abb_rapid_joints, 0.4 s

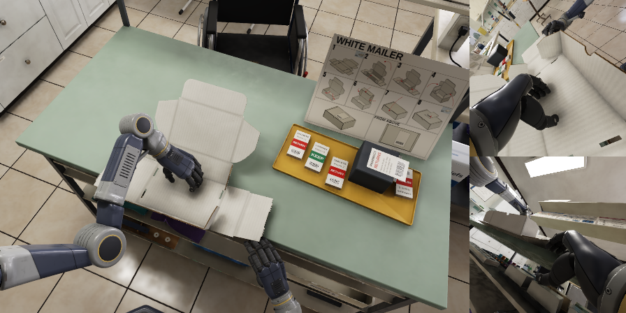R joints 39 11 7 57 104 -102 -110, 445 -246 815, 60 73 -32, 20 24 95, 62, tips 15 8 124, 21 85 125, 4 85 125, -12 86 122, -27 88 109. L joints -30 54 41 62 5 -106 -86, 546 15 867, 1 -1 -100, -1 100 -1, 52, tips 15 -13 124, 21 -81 125, 4 -81 125, -12 -81 122, -28 -83 109. Torso joints 548. Base. Camera 159 -271 1753, 51 17 -84, 37 -93 4
T_ROB_R: MoveAbsJ [39.4,10.7,6.8,57.0,103.8,-102.4,-109.8], vmax, fine, tool0;
T_ROB_R: g_MoveTo 61.8;
T_ROB_R: Set_thumb [15.0,8.3,124.3];
T_ROB_R: Set_index [21.1,85.1,125.1];
T_ROB_R: Set_middle [4.2,85.2,125.3];
T_ROB_R: Set_ring [-12.5,86.1,121.7];
T_ROB_R: Set_little [-27.4,87.9,109.2];
T_ROB_L: MoveAbsJ [-29.7,53.8,41.2,62.3,5.5,-105.8,-86.2], vmax, fine, tool0;
T_ROB_L: g_MoveTo 52.4;
T_ROB_L: Set_thumb [15.0,-13.2,123.9];
T_ROB_L: Set_index [20.7,-80.5,125.3];
T_ROB_L: Set_middle [3.9,-80.8,124.7];
T_ROB_L: Set_ring [-12.5,-81.0,121.8];
T_ROB_L: Set_little [-27.9,-83.1,108.8];
Set_torso [548.0];
Set_base [0.0,0.0,0.0];

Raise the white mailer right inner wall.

T_ROB_R: MoveAbsJ [36.9,14.2,4.1,75.1,98.2,-99.8,-86.7], vmax, fine, tool0;
T_ROB_R: g_MoveTo 62.5;
T_ROB_R: Set_thumb [15.2,8.5,124.3];
T_ROB_R: Set_index [21.1,85.3,125.1];
T_ROB_R: Set_middle [4.2,85.6,125.3];
T_ROB_R: Set_ring [-12.5,85.7,121.7];
T_ROB_L: MoveAbsJ [-29.8,53.0,41.5,61.9,5.5,-105.1,-86.3], vmax, fine, tool0;
T_ROB_L: g_MoveTo 54.0;
T_ROB_L: Set_thumb [18.2,-12.6,124.6];
T_ROB_L: Set_index [21.2,-83.4,125.5];
T_ROB_L: Set_middle [3.9,-81.0,124.7];
T_ROB_L: Set_ring [-12.5,-80.8,121.7];
Set_base [0.0,0.1,0.0];
